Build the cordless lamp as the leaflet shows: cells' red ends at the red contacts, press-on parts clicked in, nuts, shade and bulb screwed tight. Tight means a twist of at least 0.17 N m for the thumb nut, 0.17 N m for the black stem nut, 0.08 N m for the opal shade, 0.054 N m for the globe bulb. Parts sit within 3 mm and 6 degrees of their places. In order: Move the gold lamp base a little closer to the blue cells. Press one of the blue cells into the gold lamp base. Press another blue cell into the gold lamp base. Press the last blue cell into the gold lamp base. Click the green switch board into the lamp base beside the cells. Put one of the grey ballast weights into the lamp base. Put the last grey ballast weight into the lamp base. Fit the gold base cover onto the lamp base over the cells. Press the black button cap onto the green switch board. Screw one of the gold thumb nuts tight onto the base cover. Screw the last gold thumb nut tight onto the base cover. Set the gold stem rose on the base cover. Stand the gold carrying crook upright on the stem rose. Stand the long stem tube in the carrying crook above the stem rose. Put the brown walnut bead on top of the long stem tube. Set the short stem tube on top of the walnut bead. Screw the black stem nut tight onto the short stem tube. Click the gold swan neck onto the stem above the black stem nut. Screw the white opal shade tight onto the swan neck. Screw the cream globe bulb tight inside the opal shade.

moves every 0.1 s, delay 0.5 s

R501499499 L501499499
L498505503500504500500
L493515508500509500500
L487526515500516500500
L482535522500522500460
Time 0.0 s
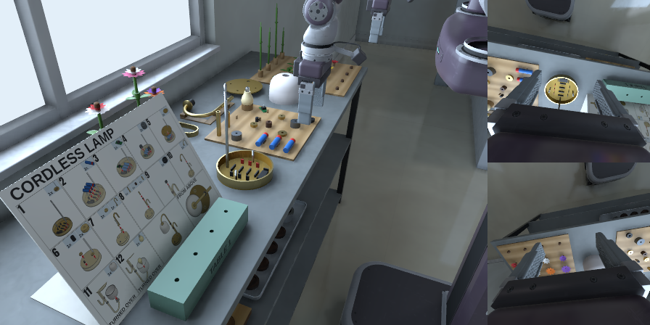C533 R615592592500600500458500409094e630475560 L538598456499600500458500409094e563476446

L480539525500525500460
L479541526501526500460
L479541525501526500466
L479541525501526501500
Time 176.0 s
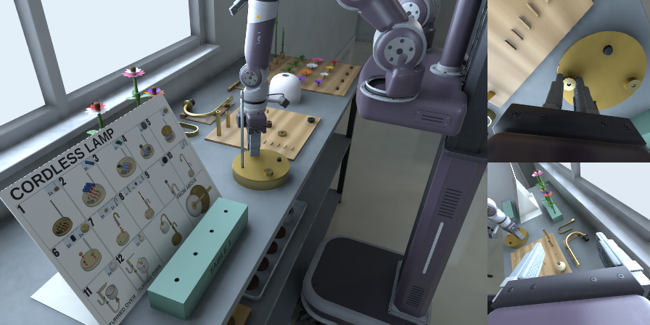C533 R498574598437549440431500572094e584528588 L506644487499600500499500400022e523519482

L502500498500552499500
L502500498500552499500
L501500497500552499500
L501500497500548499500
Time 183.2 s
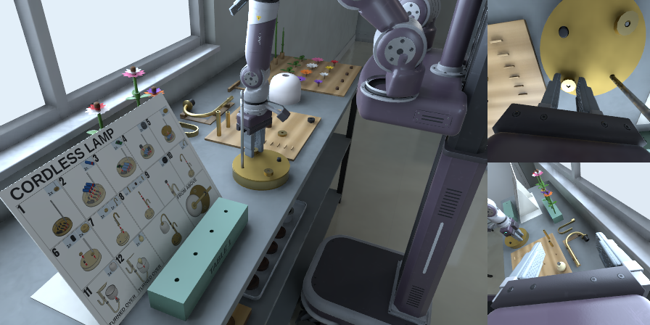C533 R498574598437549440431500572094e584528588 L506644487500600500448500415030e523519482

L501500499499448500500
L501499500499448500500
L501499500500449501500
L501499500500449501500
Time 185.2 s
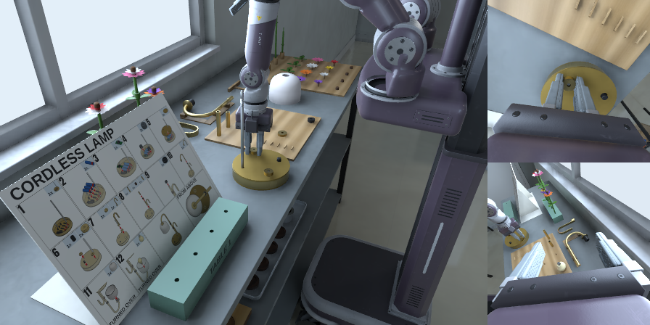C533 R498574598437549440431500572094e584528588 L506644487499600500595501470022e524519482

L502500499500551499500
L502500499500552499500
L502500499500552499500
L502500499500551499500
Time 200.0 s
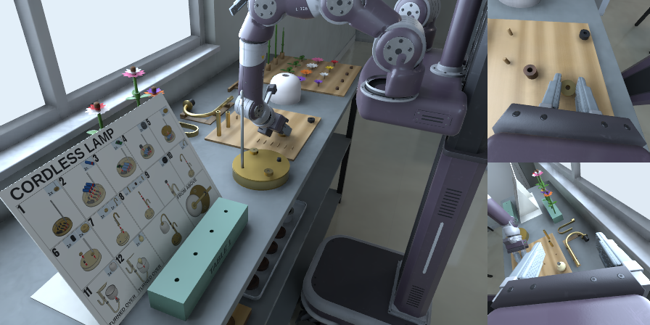C533 R498574598437549440431500572094e584528588 L532648528549564559577500436028e516543488

L510467491500493500500
L517463482501488500500
L515463472501482500500
L509466465500477499500
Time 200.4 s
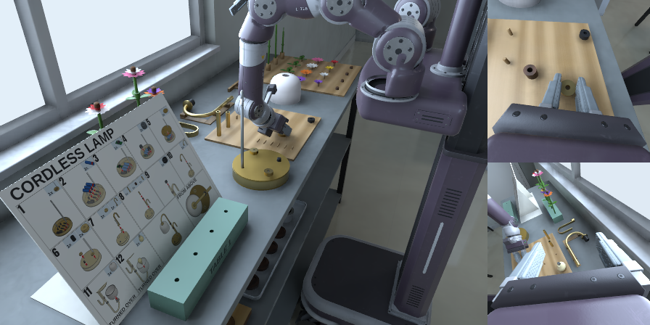C533 R498574598437549440431500572094e584528588 L532648527549564559577500436028e516543488

L498468461500475499500
L490469459500475499500
L486470458500475499500
L484470458500475500500
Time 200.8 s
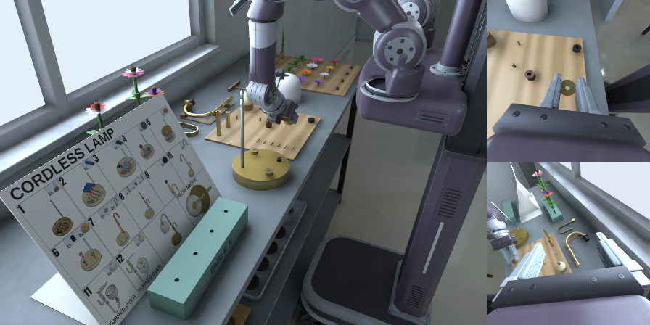C533 R498574598437549440431500572094e584528588 L536633522539564566585501448028e521529483

L483470457500475500500
L483470457500475499500
L483470456500475500500
L483470456500475500500
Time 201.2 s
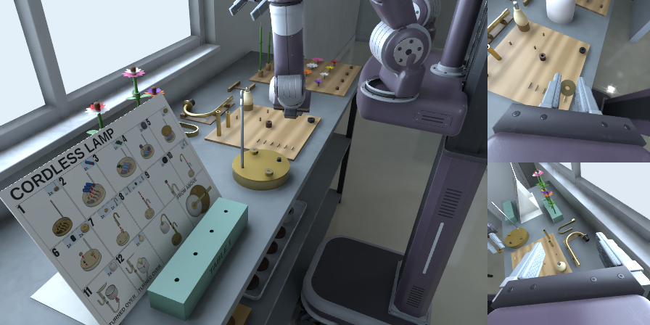C533 R498574598437549440431500572094e584528588 L534619504512564576599500484028e529515462

L482470456500475500500
L480471455500476500500
L475472456500477500500
L470474458500478500500
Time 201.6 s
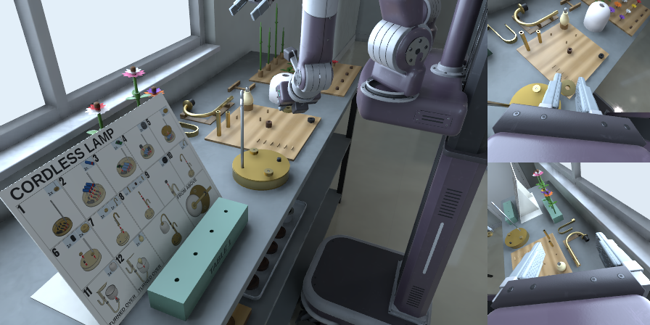C533 R498574598437549440431500572094e584528588 L527606485483564575598500522028e543502446

L468479463500482500500
L469483470500486500500
L476488478500490501500
L485492486500494501500
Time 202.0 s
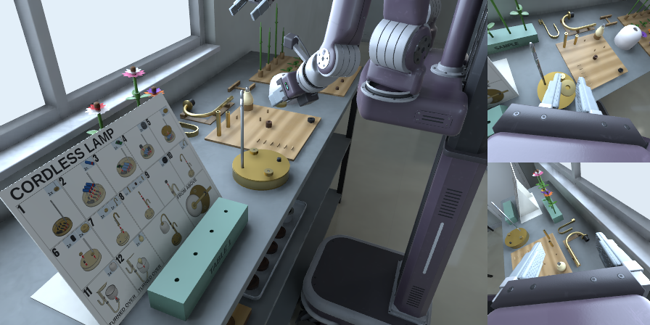C533 R498574598437549440431500572094e584528588 L519593466457564564583500556028e560492442

L493495493
L499498498500499500500
hold
hold
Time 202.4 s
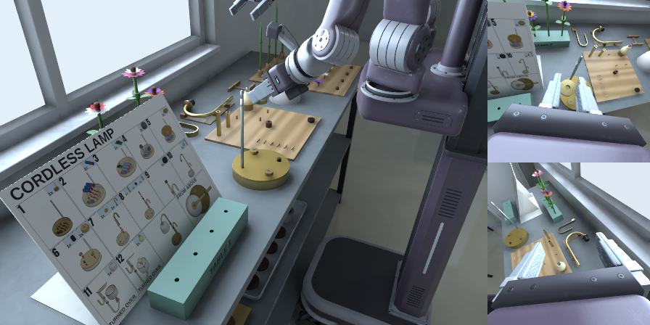C533 R498574598437549440431500572094e584528588 L505585451443564551566499575028e565488444

hold
hold
L501499501
hold
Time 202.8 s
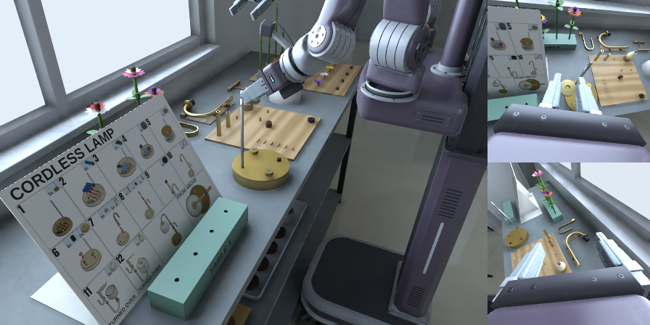C533 R498574598437549440431500572094e584528588 L503584449441564549564499577028e564488444

hold
hold
L499499509
L496499520499500500500
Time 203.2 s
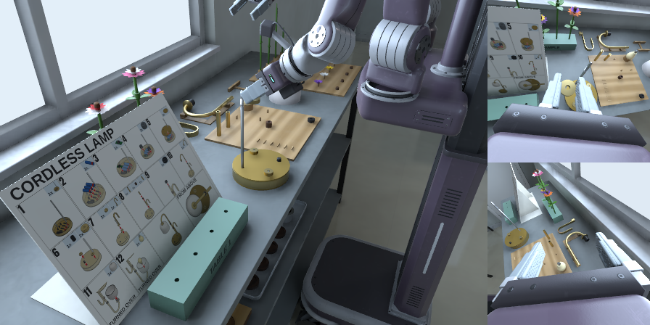C533 R498574598437549440431500572094e584528588 L503584449441564549564499577028e564488444

L494499526
L493498528
L493498529500500500500
L494498528
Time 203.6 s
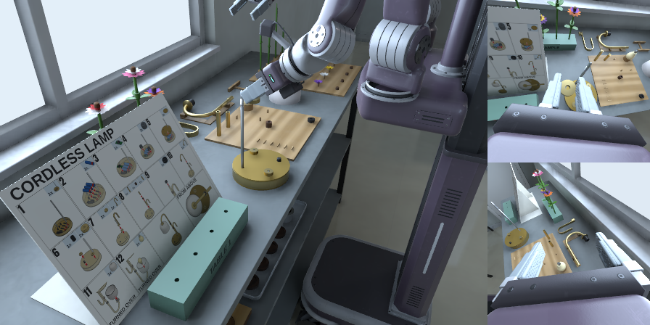C533 R498574598437549440431500572094e584528588 L502584451441564550564499577028e564488445

L495498522500500500500
L496498515
L499502507
L501506502
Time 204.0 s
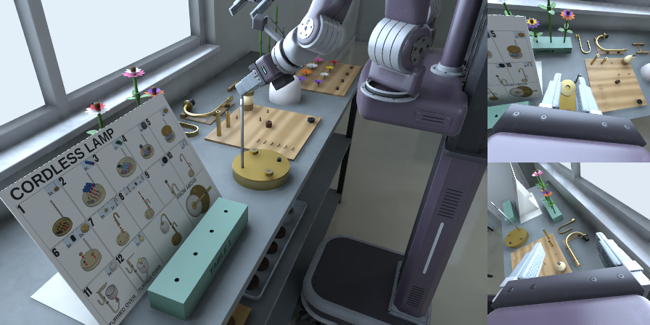C533 R498574598437549440431500572094e584528588 L499584461441565549564500577028e564487450

L501508499
L501510499
L500517500
L501525500
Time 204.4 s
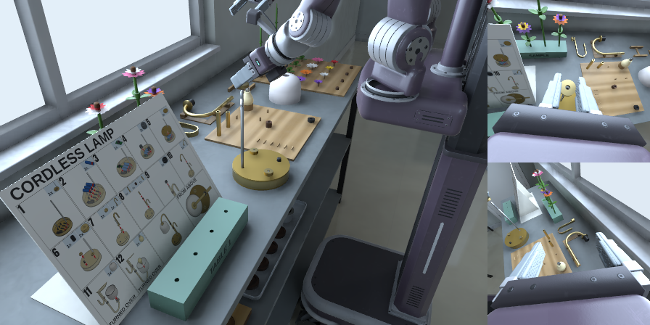C533 R498574598437549440431500572094e584528588 L497583470442565548564500577028e564487455

L502533499
L502535498
L502536499499500500500
L502536499
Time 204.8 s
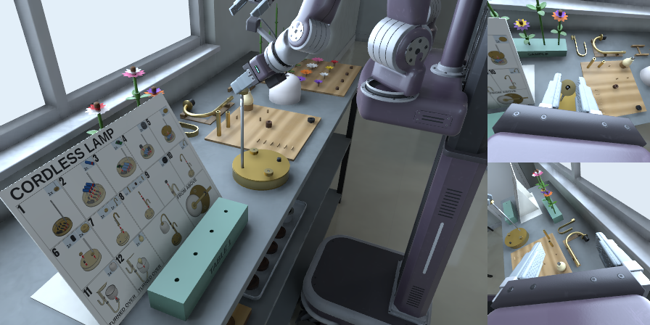C533 R498574598437549440431500572094e584528588 L497588470441565549564500577028e561489454

L502536499
L502536499
L502536499
L502536499
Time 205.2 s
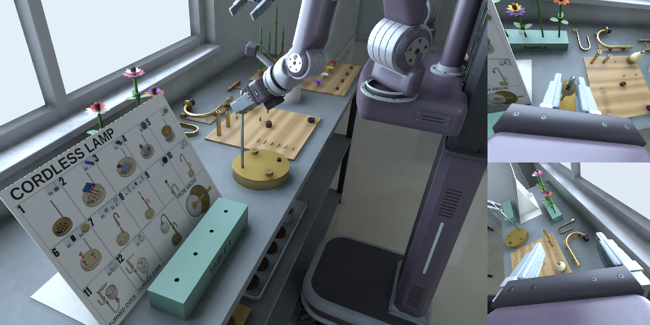C533 R498574598437549440431500572094e584528588 L496604471441565549564500577027e547500448

L502536499
L502534499
L502531498
L502526499
